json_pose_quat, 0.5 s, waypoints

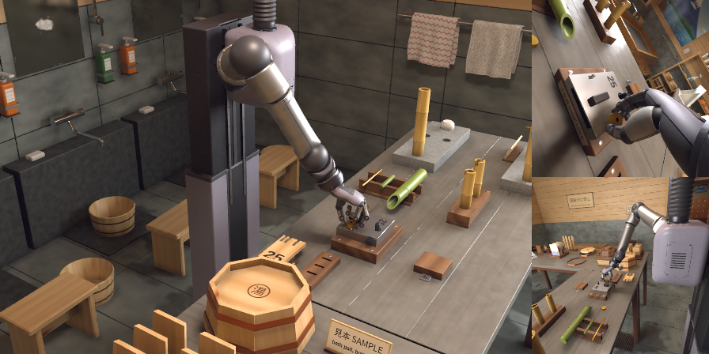R 440 -200 71, 1 -1 -100, 93 37 1, 17, tips 12 25 104, 20 54 105, 5 55 105, -8 36 47. Base. Camera 1026 -1450 874, -50 74 -44, 83 56 0
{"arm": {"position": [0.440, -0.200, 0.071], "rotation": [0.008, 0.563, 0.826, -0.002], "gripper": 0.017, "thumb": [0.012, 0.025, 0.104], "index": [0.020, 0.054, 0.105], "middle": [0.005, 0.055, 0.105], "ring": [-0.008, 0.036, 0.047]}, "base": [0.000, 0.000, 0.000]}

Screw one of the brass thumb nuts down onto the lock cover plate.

{"arm": {"position": [0.442, -0.200, 0.071], "rotation": [0.000, 0.800, 0.599, 0.000], "gripper": 0.002, "thumb": [0.014, 0.037, 0.100], "index": [0.019, 0.048, 0.103], "middle": [0.005, 0.048, 0.102]}}
